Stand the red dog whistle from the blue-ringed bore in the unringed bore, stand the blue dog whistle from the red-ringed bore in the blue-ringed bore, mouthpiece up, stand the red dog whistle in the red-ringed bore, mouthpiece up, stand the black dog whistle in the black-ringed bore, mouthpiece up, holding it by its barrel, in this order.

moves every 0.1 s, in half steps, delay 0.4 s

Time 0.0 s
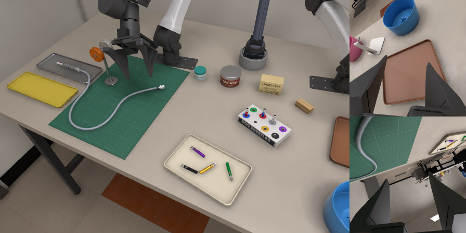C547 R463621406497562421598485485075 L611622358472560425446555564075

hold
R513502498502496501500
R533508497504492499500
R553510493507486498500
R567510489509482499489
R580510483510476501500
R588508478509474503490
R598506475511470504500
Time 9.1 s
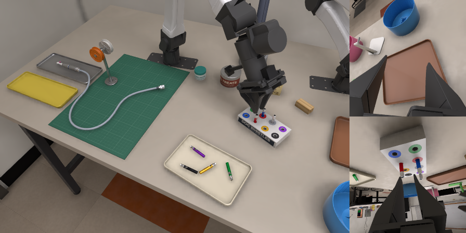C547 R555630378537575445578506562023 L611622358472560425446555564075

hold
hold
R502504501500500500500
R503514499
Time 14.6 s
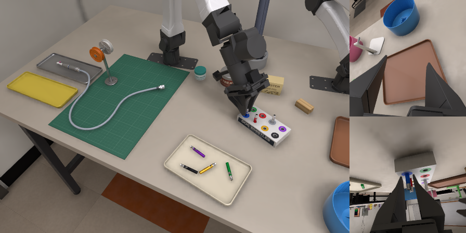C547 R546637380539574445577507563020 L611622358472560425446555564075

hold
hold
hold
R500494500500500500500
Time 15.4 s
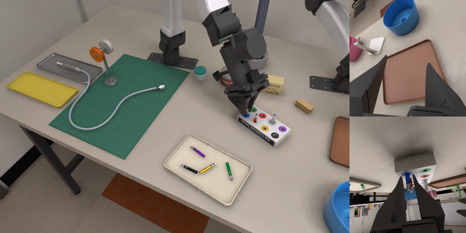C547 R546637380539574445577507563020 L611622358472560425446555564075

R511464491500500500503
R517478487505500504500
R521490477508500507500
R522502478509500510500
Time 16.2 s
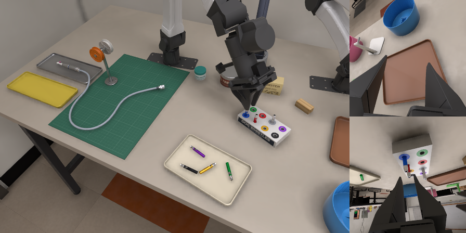C547 R549629377536577448577507564023 L611622358472560425446555564075

hold
R503510499
R501518496502500501500
R502526494503500499500
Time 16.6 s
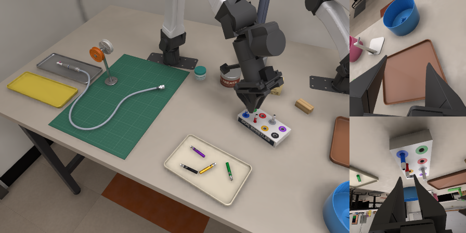C547 R550630376534580451576507564023 L611622358472560425446555564075

R504534495503500499497
R503540492
R501538492504500501497
R500532494
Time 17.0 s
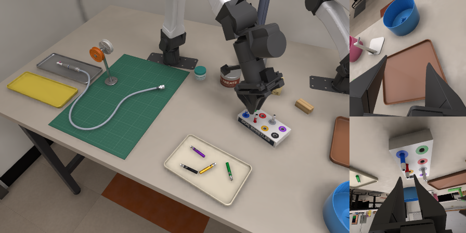C547 R551632375535580451576507564023 L611622358472560425446555564075

R501526496502500501492
hold
R498514499502500501495
R497514501
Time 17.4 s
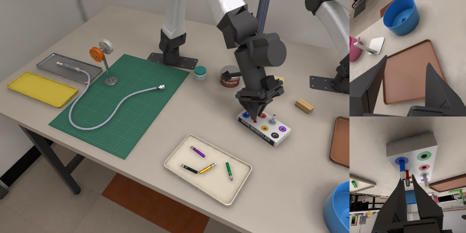C547 R552637374535580451576506564017 L611622358472560425446555564075

hold
hold
R500496500500500500500
R501478498498500499500
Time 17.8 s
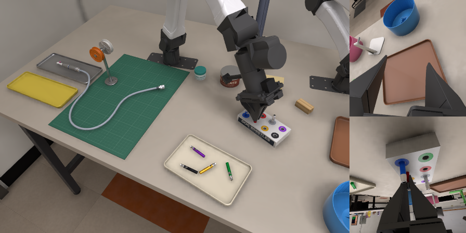C547 R552637373535580451576506564007 L611622358472560425446555564075

R501466498
R503456499496500499500
R503450499
R506452502
R512462508
R520476515
R526488522
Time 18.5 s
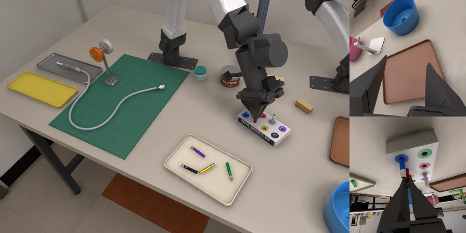C547 R552634373535580451576506564007 L611622358472560425446555564075

R528494524
R522498522
R515502518497502497500
R509504511
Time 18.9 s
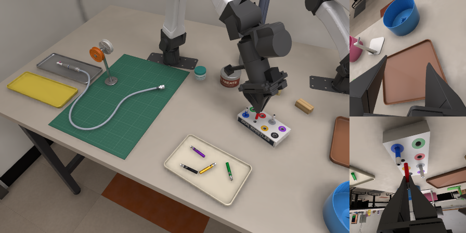C547 R555630375535579450576507564007 L611622358472560425446555564075

hold
R501496503
hold
hold
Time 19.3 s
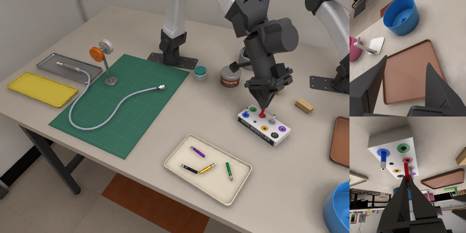C547 R558631379535579450576507564007 L611622358472560425446555564075

hold
R504498499499500497500
R507504498501498498500
R507510498
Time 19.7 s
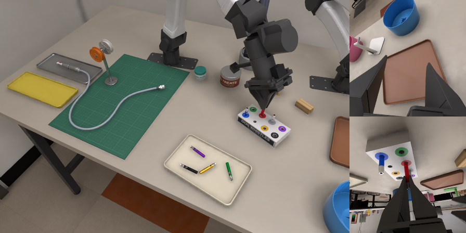C547 R559632379535579450576507564007 L611622358472560425446555564075

R506516500502500501500
R504518499
R503518497
R503516499
hold
R504510501502498501500
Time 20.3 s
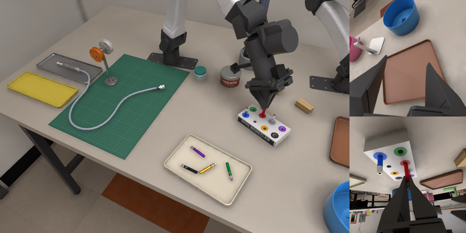C547 R559632379536579450576506564007 L611622358472560425446555564075

hold
hold
R500510500500500500500
R498514499
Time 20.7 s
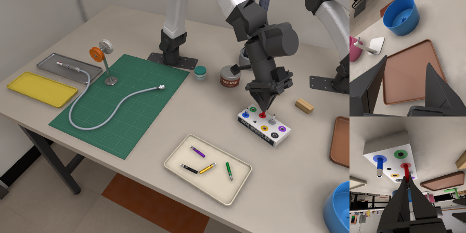C547 R559633379536579450576506564007 L611622358472560425446555564075

R499522502497498501500
R499528502
R497528501
R499522502500500500513
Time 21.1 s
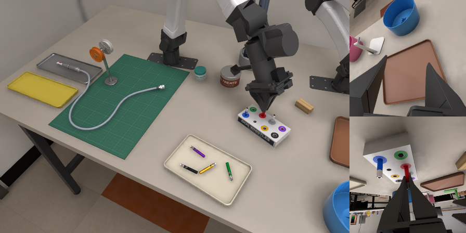C547 R559634379535579450577506564007 L611622358472560425446555564075

hold
R499512502
hold
hold
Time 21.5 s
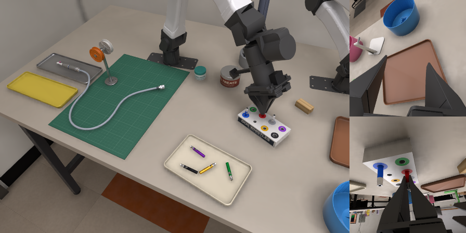C547 R559637379536578449576507564011 L611622358472560425446555564075

hold
hold
hold
hold
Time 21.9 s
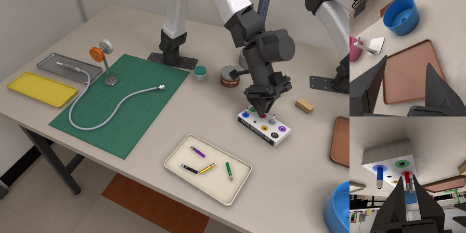C547 R559637379536578449576507564020 L611622358472560425446555564075

hold
R500492500498500499500
R501474498
R501458498499500497500
R501444498
R490438486497496497500
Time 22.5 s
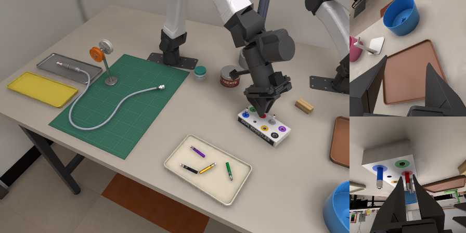C547 R559637379536578449576507564020 L611622358472560425446555564075

R473442474498494499500
R452454460502490501500
R437468455503488503500
R425472449503486503500
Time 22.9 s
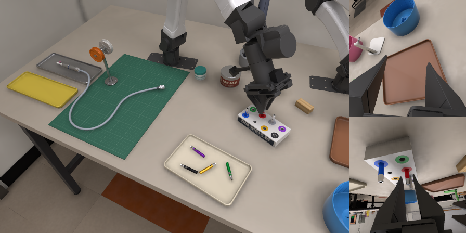C547 R558633379536579450576506565020 L611622358472560425446555564075

R418478444504484501500
R409488439502482501500
R403500437503480499500
R400512436501480498500
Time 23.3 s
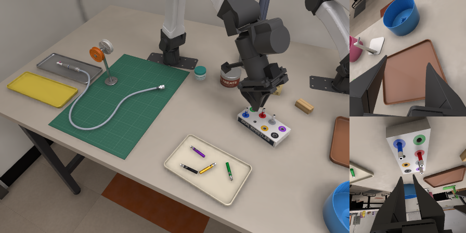C547 R548626372538580454571506570020 L611622358472560425446555564075

R400520434498482495500
R404526435494484494500
R410532435492486493500
R418536442492488493500
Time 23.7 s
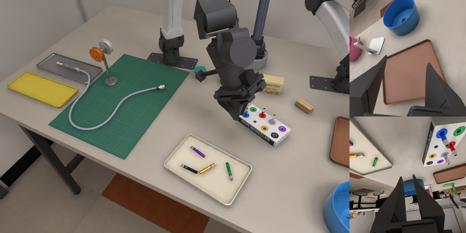C547 R530623360544580459562506578020 L611622358472560425446555564075

R427538449491490490500
R439534458490492492500
R451528464491494495500
R469518474495496496500
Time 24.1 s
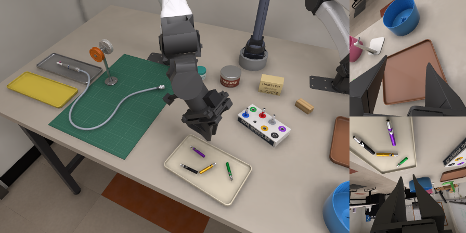C547 R512628347551576460554508584020 L611622358472560425446555564075

hold
hold
hold
R500518500
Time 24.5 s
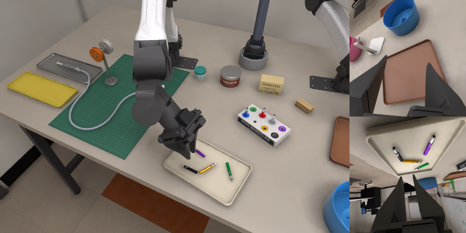C547 R501634340556571458550510586020 L611622358472560425446555564075

R499532502503496499500
R499548504504494499500
R499556502506494500500
R499554502
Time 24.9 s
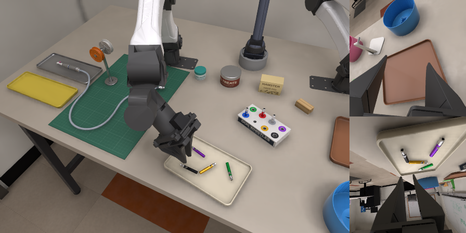C547 R500635339557571458550511586020 L611622358472560425446555564075

R499546504
R499534504
R499526502503498499489
hold
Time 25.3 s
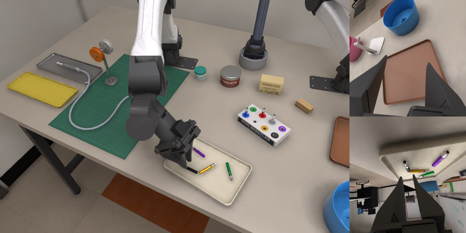C547 R500642339558572461547510588020 L611622358472560425446555564075

R499514502501498498491
hold
R501514504503500499500
R501514504
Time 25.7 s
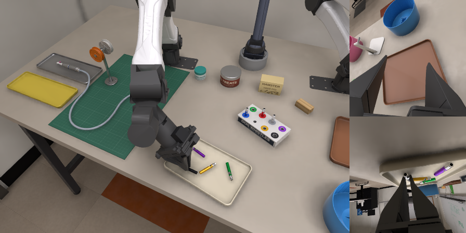C547 R500645339558572461547510588008 L611622358472560425446555564075

hold
R499512504
hold
R501510504
R502492501500500500500
R503470499
R510448501506506496500
R522428503510512491500
R534426505518518485500
R540436507525522483500
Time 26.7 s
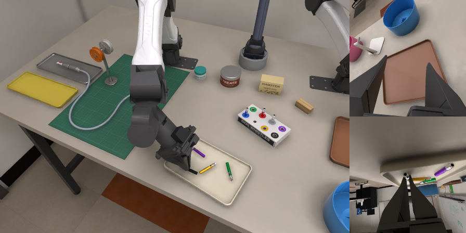C547 R501645339558572461547510588007 L611622358472560425446555564075

R545450511533526480500
R552470516539530478500
R557492520546536476500
R561504525555540477500
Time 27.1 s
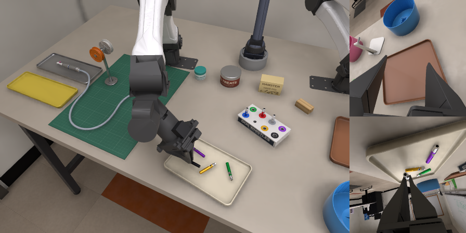C547 R505636341559572465555495583007 L611622358472560425446555564075

R567504527559542476500
R571500527561544477500
R572494525563546477500
R574492526567548479500
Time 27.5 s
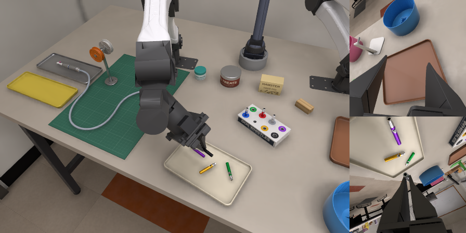C547 R514630344562572470570467564007 L611622358472560425446555564075

R576492526568550481500
R577494529569550484500
R574498532570548488500
R571502533571548491500
